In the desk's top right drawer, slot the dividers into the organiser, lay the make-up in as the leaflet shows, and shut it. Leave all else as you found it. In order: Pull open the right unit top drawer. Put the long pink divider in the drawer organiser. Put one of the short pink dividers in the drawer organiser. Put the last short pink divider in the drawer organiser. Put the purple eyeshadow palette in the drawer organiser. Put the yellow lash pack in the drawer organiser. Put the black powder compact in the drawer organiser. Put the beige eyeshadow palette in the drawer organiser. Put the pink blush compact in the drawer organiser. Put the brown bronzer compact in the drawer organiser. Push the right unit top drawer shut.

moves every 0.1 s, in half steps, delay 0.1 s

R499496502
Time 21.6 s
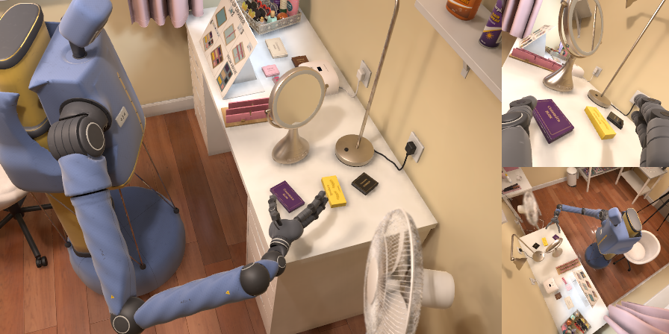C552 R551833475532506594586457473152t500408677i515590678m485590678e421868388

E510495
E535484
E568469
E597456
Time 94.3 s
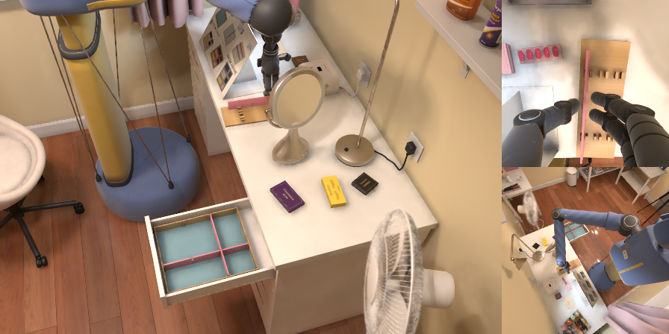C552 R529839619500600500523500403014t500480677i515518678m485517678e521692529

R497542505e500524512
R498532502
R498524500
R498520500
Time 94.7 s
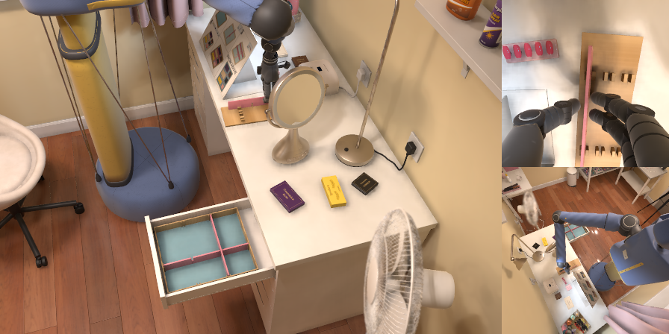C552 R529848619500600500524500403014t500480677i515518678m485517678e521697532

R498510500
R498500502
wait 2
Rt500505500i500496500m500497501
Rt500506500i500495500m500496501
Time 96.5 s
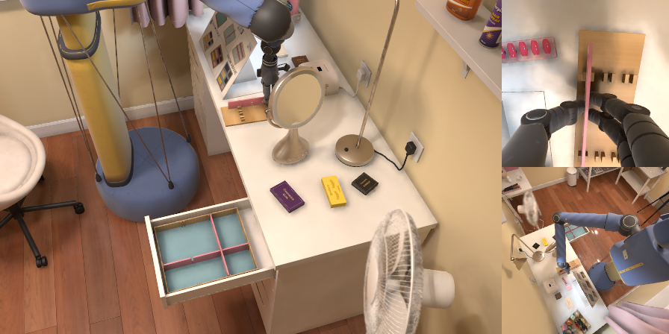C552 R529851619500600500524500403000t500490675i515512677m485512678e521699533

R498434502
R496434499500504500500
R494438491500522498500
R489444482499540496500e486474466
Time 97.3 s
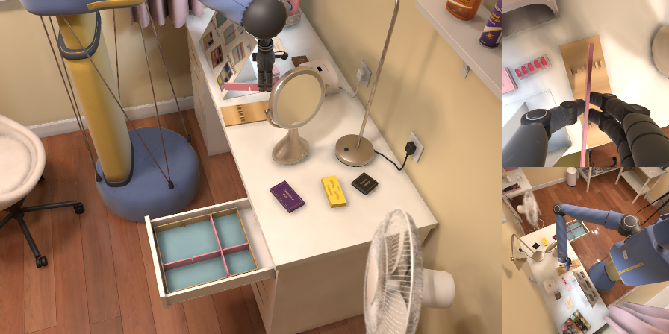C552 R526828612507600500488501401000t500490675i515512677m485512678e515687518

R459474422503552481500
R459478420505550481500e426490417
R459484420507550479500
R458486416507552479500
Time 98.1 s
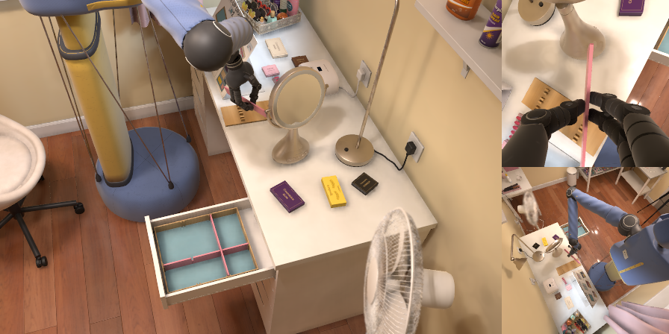C552 R511820576533594494424523440000t500490675i515512677m485512678e480685482

R467506432514552486500
R467508434514552488500
R468512436514552488500
R468514436514552488500
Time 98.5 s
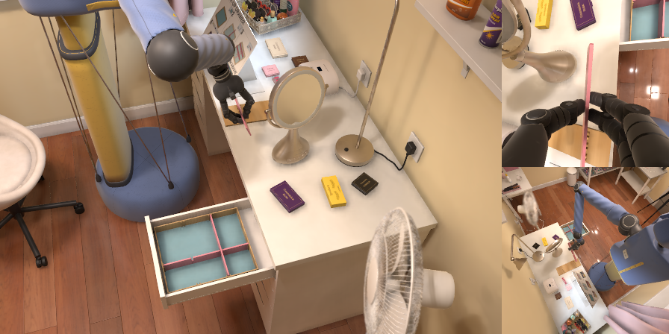C552 R504822560539591489410536477000t500490675i515512677m485512678e461683471

R470518438515552490500
R470520440515550490500
R470522440515552490500
R472524442515552490500
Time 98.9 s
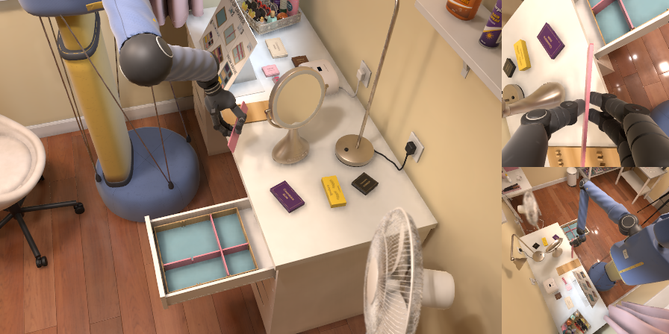C552 R497827546541590483412543518000t500490675i515512677m485512678e448681465

R472526442514552488500
R470528440514552488500
R470526440515552490500
R470526438515552490500
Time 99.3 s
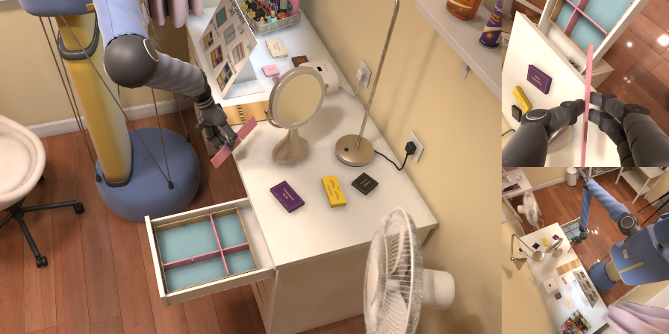C552 R492833532540589477430546555000t500490675i515512677m485512678e441680462

R470528440515552490500e487490494
R470528438515550490500
R472526438517550489500t500518491m500482492
R465526435517552491500
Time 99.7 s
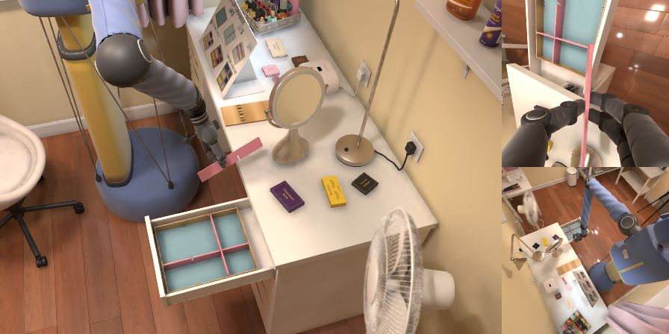C552 R486840518537589472461542582000t500490675i515512677m485512678e437678461

R465526435519552493500
R468524436519550495500
R467522432519552495500
R465520433522552497500
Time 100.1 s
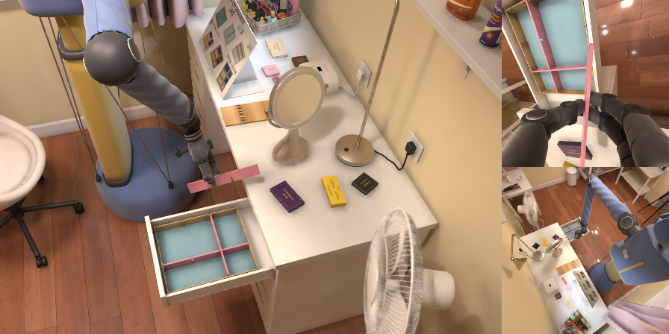C552 R479847503530591472498530595000t500490675i515512677m485512678e432676459

R463520431522550500500
R465518431523550502500
R465518433525550504500
R463516433525550506500
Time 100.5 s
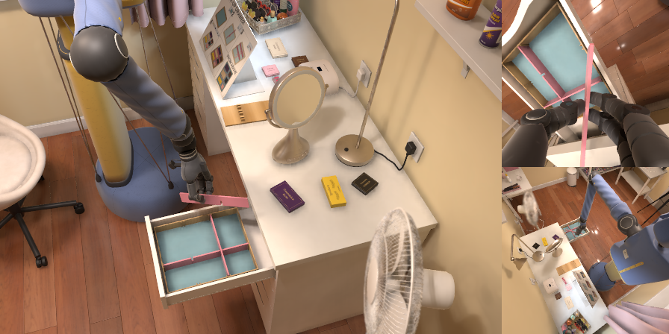C552 R471852488521595477536514592000t500490675i515512677m485512678e426671458

R464518437524550508500
R466520439522550509500
R469524444520550509500
R474528452518550509500
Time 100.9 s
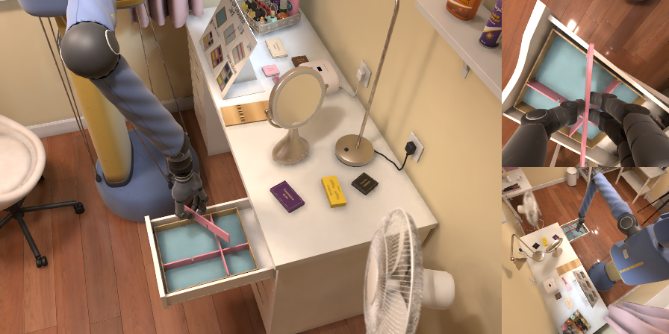C552 R463857474509599490568501573000t500490675i515512677m485512678e423669457

R480534463513550508500
R483538472509550507500
R490534485505540503500
R493526495502528502500
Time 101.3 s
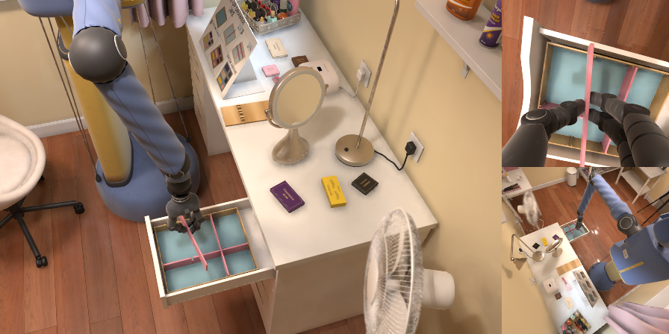C552 R459865466501600499590499543000t500490675i515512677m485512678e427673458

R496514501500514500500
hold
hold
hold
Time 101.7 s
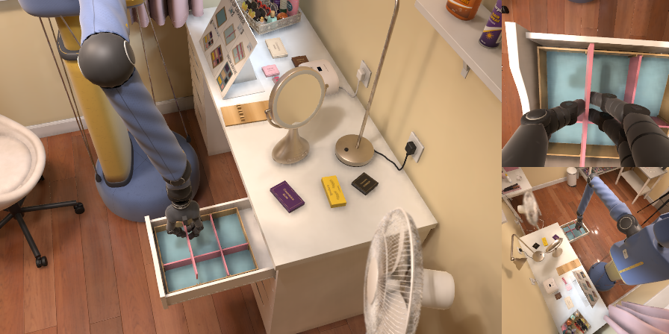C552 R458870465500600500595500530000t500490675i515512677m485512678e430676459

R496506503495498493500
R496516503492498487500
R494518503492498485500
R496514503494498485500
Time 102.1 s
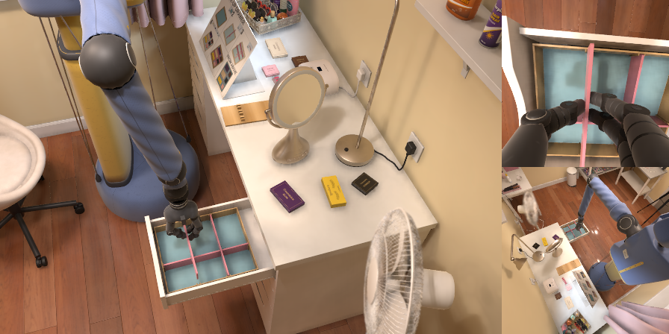C552 R458872465506600496595496531000t500490675i515512677m485512678e430677459

R496514503
R496514503
R498512502
R498510502
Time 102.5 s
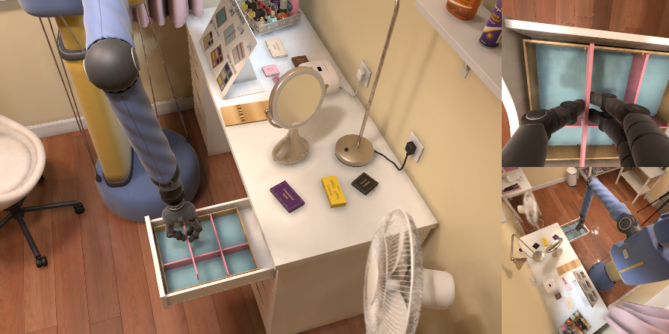C552 R458876465511599495594491532000t500490675i515512677m485512678e432681460

R496508503
R497504505
R497498505
R497498505
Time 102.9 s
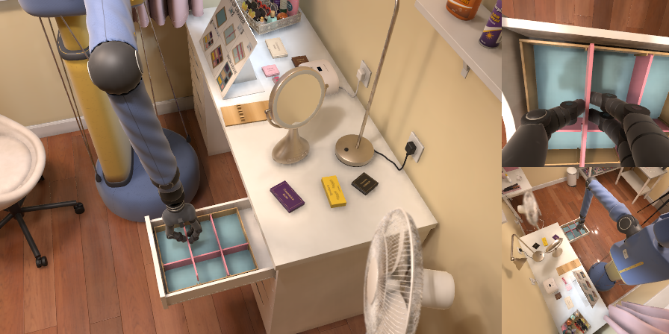C552 R458878465511599495594491532000t500490675i515512677m485512678e433683461

R496500503504500501500
R498504502509500503500
R500504500t500517492i500483493
R500502502502498502500
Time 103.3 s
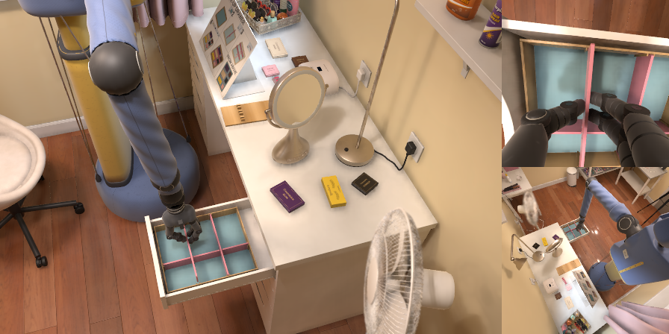C552 R457879466510599498594491532000t500490675i515512677m485511678e433683461

R498500500502500500500
R496502501502504500500
R498508500502502500500
R500512500502498502500
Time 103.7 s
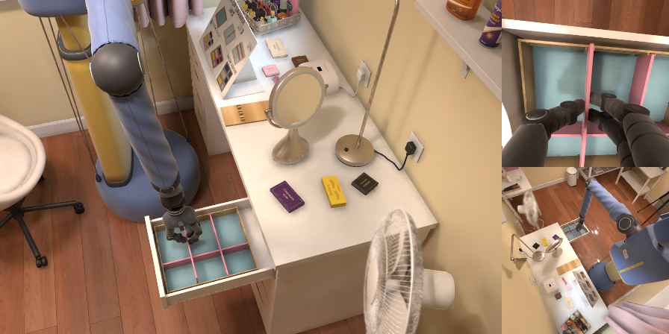C552 R457880465510600500595491530000t500490676i515511677m485511678e434684461

R500518498
R498520498
R498518500
R498514500
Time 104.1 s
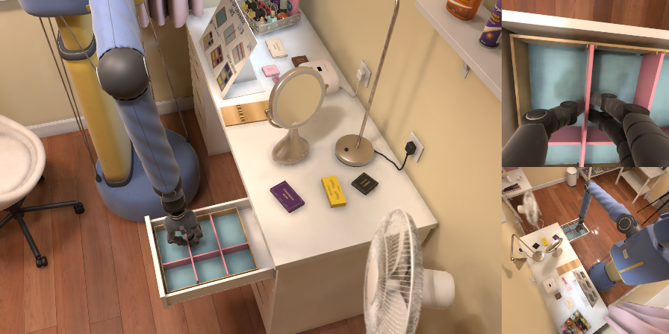C552 R458885465509600501595491531000t500490676i515512678m485511678e436688462

R500508500
hold
hold
hold
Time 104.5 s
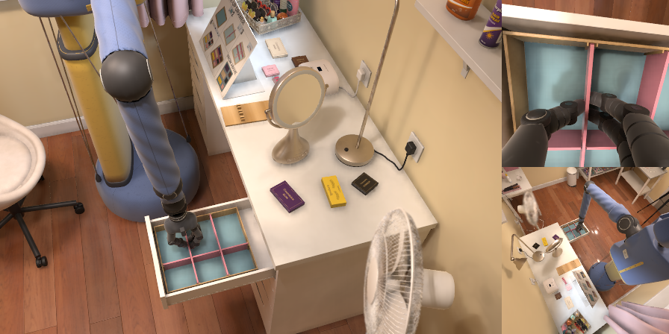C552 R458887465509600501595491531000t500490676i515511678m485511678e437691463

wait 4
Rt500509496i500492497m500491496
Rt500501500i500499500m500499500
Rt500498500i500501500m500501500
Rt500498500i500503500m500503500
Rt500497499i500504499m500504499
Rt500493500i500506500m500506500
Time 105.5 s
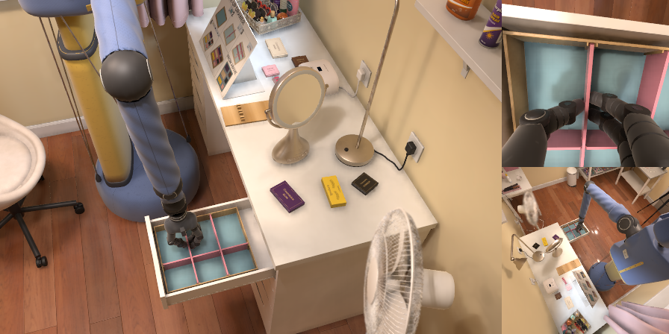C552 R458887465509600501595491531003t500487676i515513678m485513678e437691463

Rt500493500
hold
Ri500501500m500501500
hold
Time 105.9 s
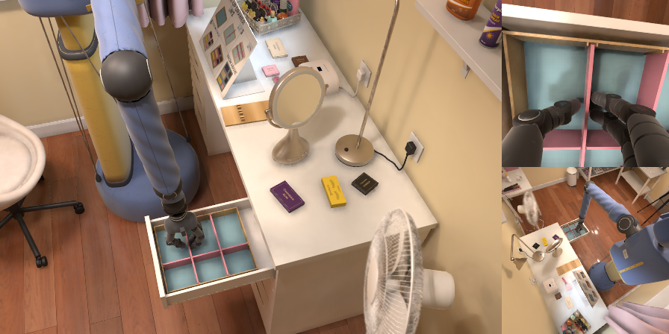C552 R458887465509600501595491531015t500480676i515519678m485519678e437691463

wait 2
R500472500t500491500i500509500m500509500
R500446502t500482500i500517500m500518500
R509422505498498498500t500476500i500524500m500523500
R524414510493496497500t500474500i500527500m500526500
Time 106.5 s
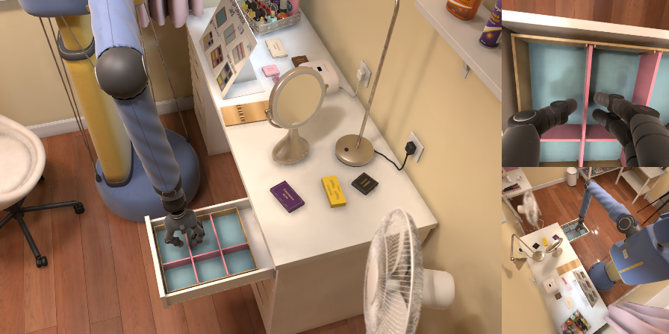C552 R458882465509600501595491531032t500472676i515526678m485526678e434686461

R545420517485496492500t500478500i500523500m500523500
R569434525476494490500
R584446529474494488500
R590454530473494486500
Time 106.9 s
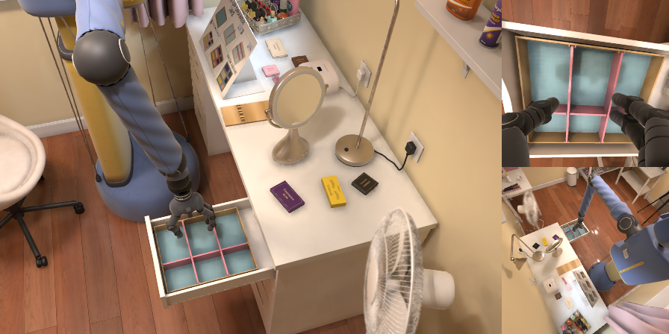C552 R468865468514598490593490536087t500444676i515554678m485554678e427674458

R592458532476494488500
R592458530480494489500
R594458528486492490500
R594460528491492493500
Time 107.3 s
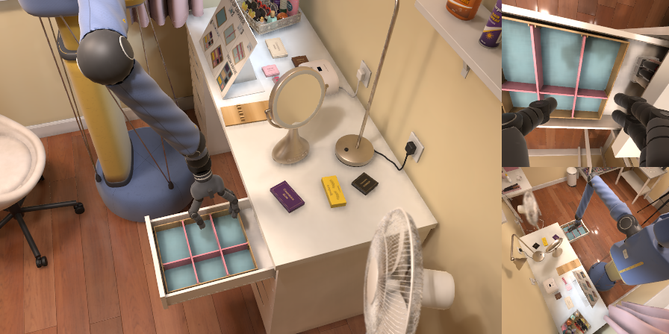C552 R488856474524594475590489542091t500442676i515556678m485556678e430674459

R596462527496492499500
R593464526500492502500e534508509
R595466525507492505500e538506510
R599464527512490510500
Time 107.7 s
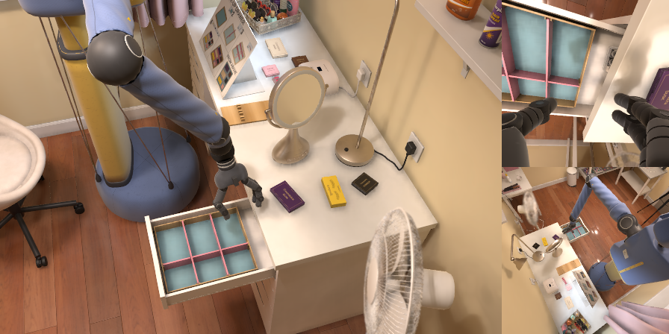C552 R508848479527593473587488548092t500442676i515556678m485556678e435676460

R595462525517492516500
R595458523519494519500
R592456520522494523500
R595456521524494524500
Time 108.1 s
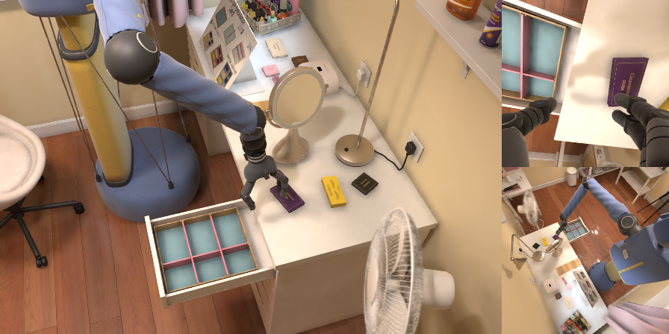C552 R530840484519597486585491552092t500442676i515556678m485557678e444677463

R592468520525494528500e605528546
R584486519523494529500
R559508515517494520500
R524526508508496511500
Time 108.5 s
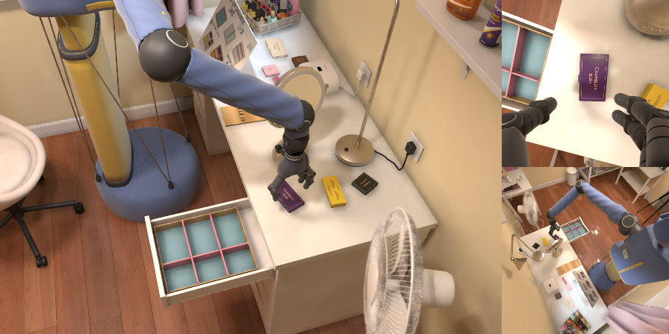C552 R549834489500600504583498555092t500442676i515556678m485557678e462682471

R503520504503498504500
hold
R496496501
hold
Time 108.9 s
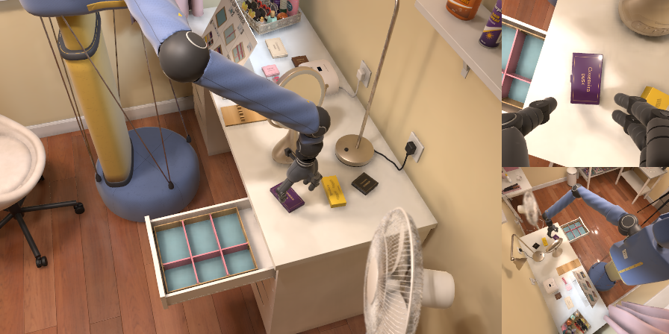C552 R552839490494599509582500557092t500442676i515556678m485557678e469686475

R498502502t500504500i500496500m500496500
R498518502t500506500
R496534503t500503500i500497500m500497500
R494546503t500507500i500495500m500495500
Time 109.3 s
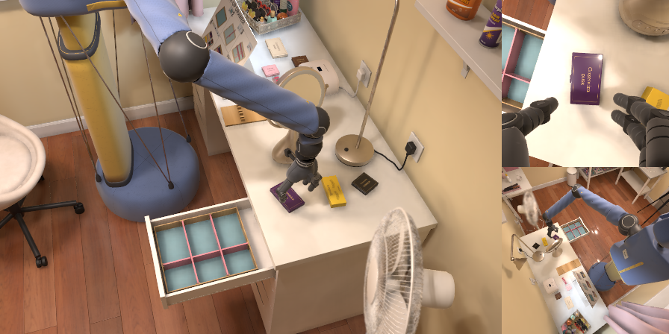C552 R552840490495600508582500557086t500445676i515554678m485554678e470687476

R494548501t500499500i500499500m500499500
R494542501t500499500
R496534503
R496526503
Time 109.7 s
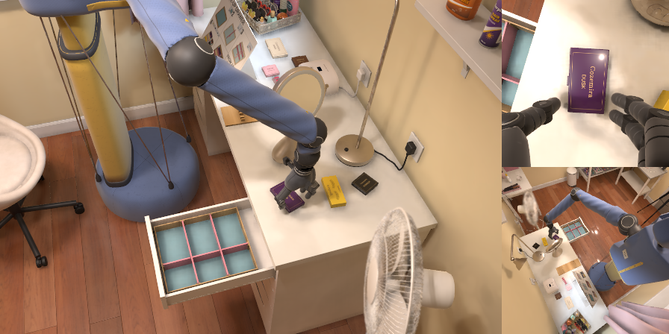C552 R552851490494599508582500557082t500447676i515552678m485552678e473693479

R498518502
R498508502
R496504501
hold
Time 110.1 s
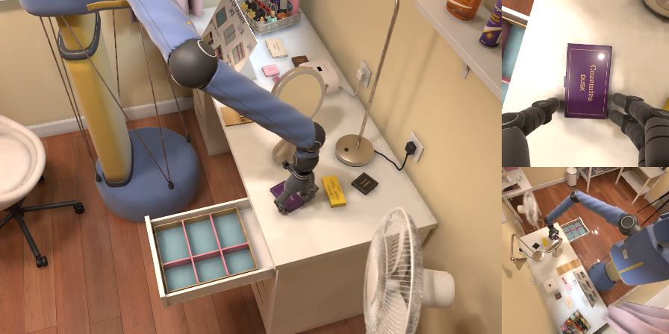C552 R552855490495600509582499557082t500446676i515552678m485551678e473695480

R496502501498500502500m500502501
Rt500504500i500496500m500496500
Rt500512500i500488500m500488500
R498500502t500512500i500488500
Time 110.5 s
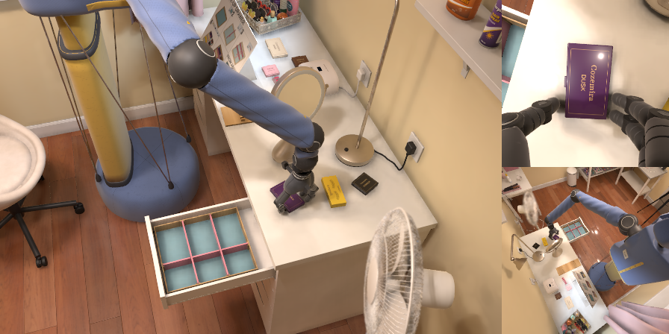C552 R552856490496600508582499557082t500447676i515551678m485551678e473695480

R496500501t500502500i500498500m500496501
Rt500508499i500494499m500492500
Rt500517497i500487498m500487499
Rt500522495i500482497m500482498
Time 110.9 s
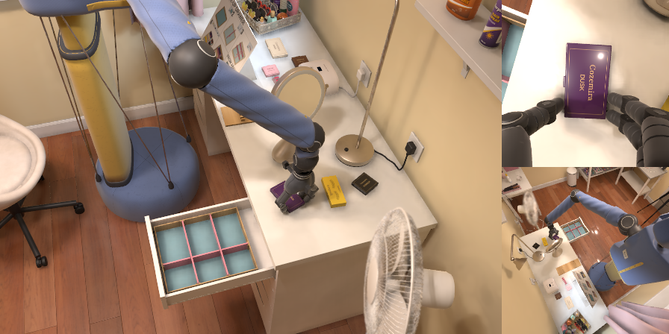C552 R552855490496600508582499557068t500455676i515545678m485546678e473695480

R494496501e516502512
R490474500496502501500t500522495i500478496m500479497
R484448499493504497500
R461428494490504489500e444448454
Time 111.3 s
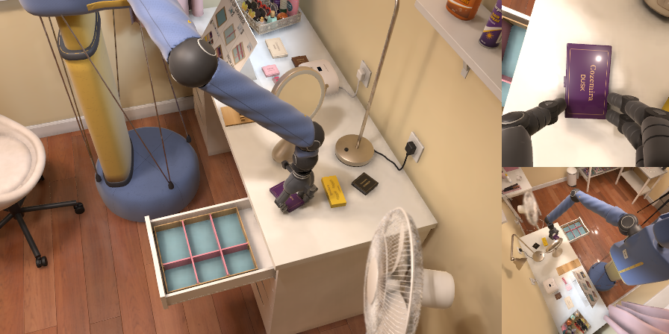C552 R551854490496600507582499557064t500458676i515544678m485544678e473693479

R435424488487504484500i500479496m500481497e412436441
R414434481486504478500e389444439
R401452477484504474500e380446444
R393476479484504476500e394456458
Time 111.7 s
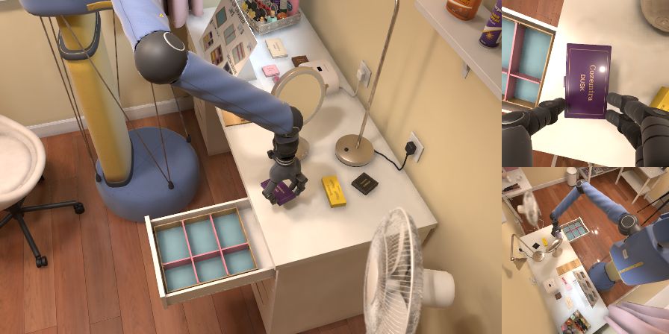C552 R539839487508600498584495554064t500457676i515544678m485544678e453680467

R391496479485506480500
R393514479486510490500
R398528480490514500500
R405546479493520507500
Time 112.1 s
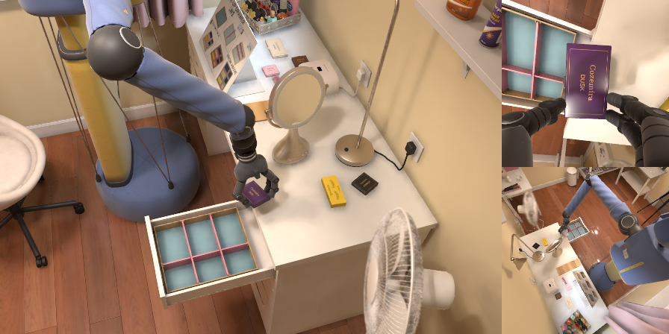C552 R517838481521597485585490551064t500457676i515544678m485544678e434672460

R417560477495522509500
R434576480495522509500
R453582485495520507500
R470572493495514505500e550550520
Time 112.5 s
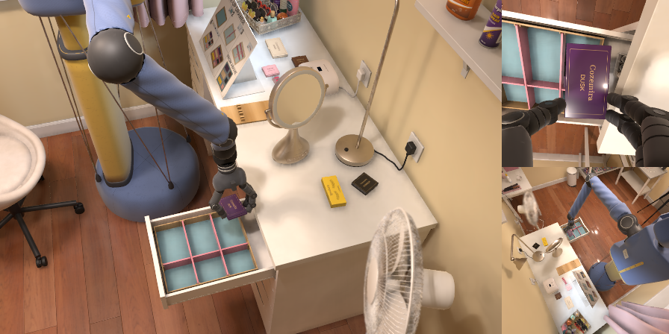C552 R499852476513597478593496537063t500457676i515544678m485544678e436676460

R488552498496506501500e541538518
R496524503498502498500
hold
R496496503
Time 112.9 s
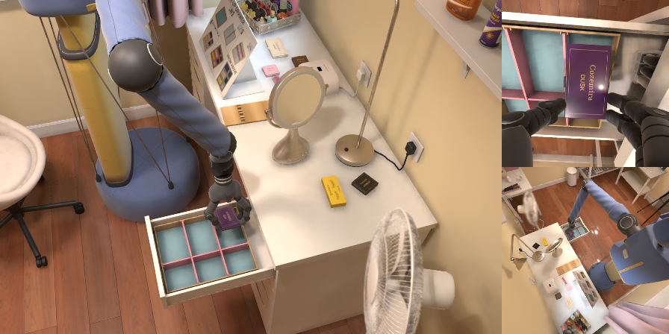C552 R495864474510596475595499531064t500457676i515544678m485544678e443684464

hold
R500498502
R500514502
R500532502
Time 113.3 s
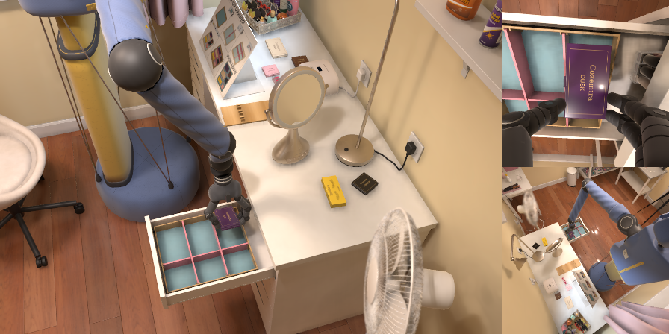C552 R495864475510596474595499531063t500457676i515544678m485544678e443684464

R498542502
R498544502
R498540502
R498532502
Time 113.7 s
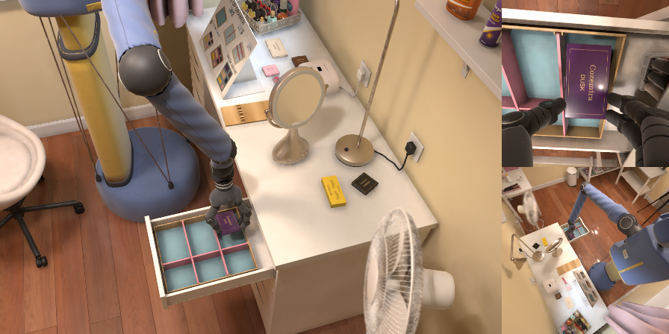C552 R496874475509596475595499531063t500457676i515544678m485544678e448690467

R498522500
R498514502
R498506502
Ri500481497m500480497
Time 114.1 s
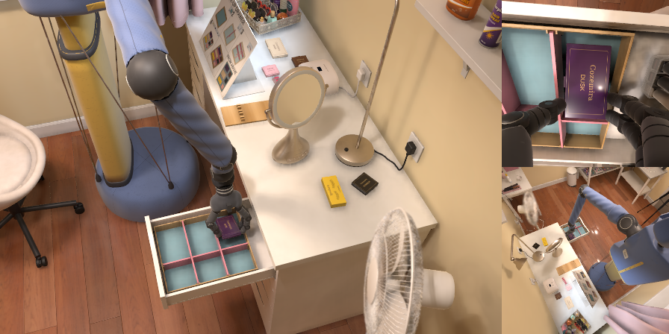C552 R496879475509596474595499531063t500458676i515544678m485544678e451695469

hold
hold
R498504500t500513498i500489499m500489499
Rt500501500i500499500m500499500
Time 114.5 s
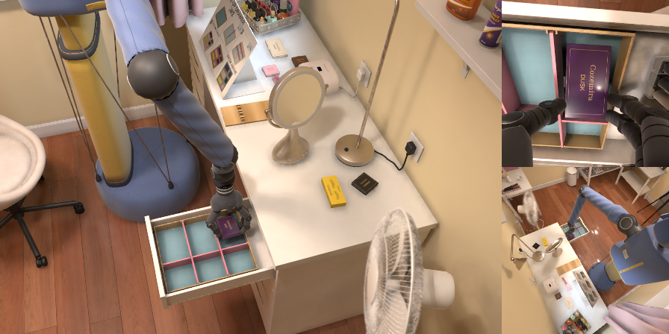C552 R496880475509596474595500531063t500458676i515544678m485544678e451695469

Rt500498500i500501500m500501500
Rt500497500i500502500m500502500
Rt500496500i500503500m500503500
Ri500503500m500503500
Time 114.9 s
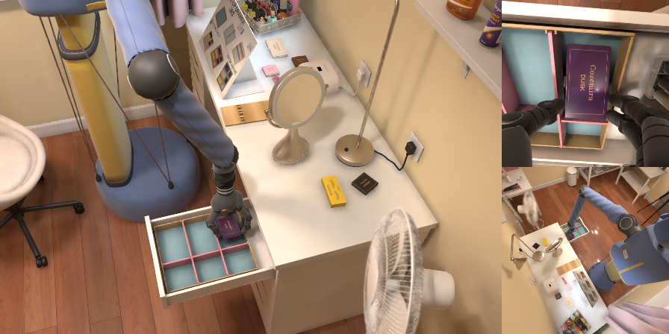C552 R496880475508596474595500531068t500456676i515546678m485546678e451695469

Rt500496501
Rt500496501i500501500m500500499
Rt500495501m500499500
hold
Rt500494501i500501499
hold
Rt500493502
R494492501t500491501i500501500m500501500
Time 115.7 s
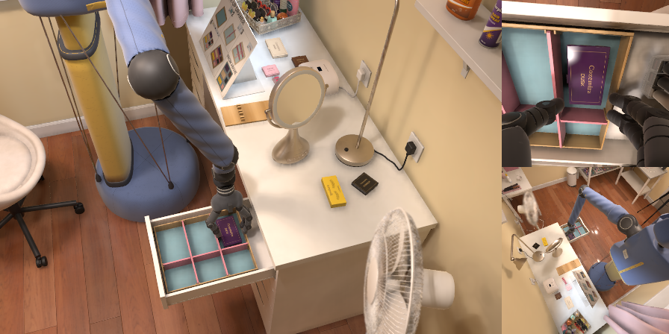C552 R496880475509596474595500531071t500454676i515548678m485548678e451695469

R494468499503500495500t500490502
R493436493503498491500t500497500
R492408487499496484500t500502500m500501500
R502396486494494477500t500504499
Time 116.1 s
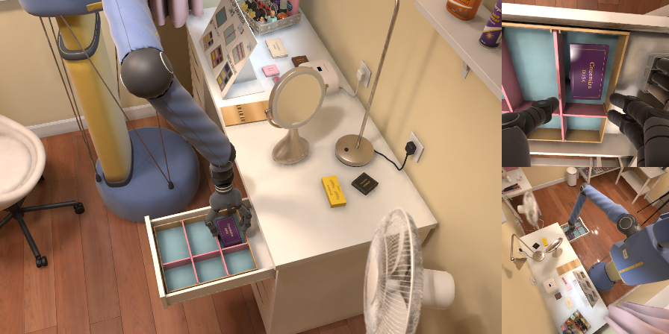C552 R495873474511596475595497531081t500445677i515548678m485548678e446690466

R522400486491492471500
R548412494489494471500t500502500
R574432506492498477500
R594450517497500484500
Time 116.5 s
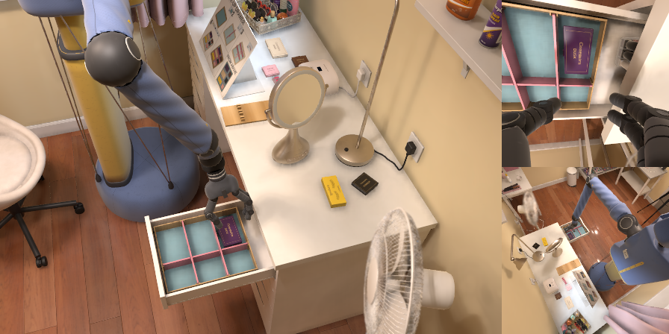C552 R501853471530591471591482536077t500449676i515549678m485549678e432676460

R601462524500502490500
R602470528505502495500e540514512
R602474530508504499500e549514514
R606474530510504500500e553518518
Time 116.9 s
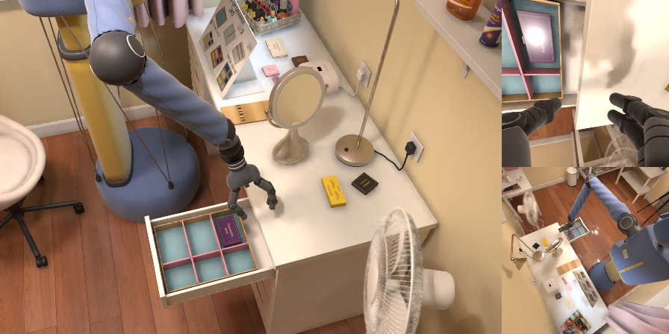C552 R521845475536589471590474535076t500450677i515549678m485549678e436676460

R604478530513504504500e558522521
R604480530516504510500e565520524
R606478530518506513500
R603478526519504515500
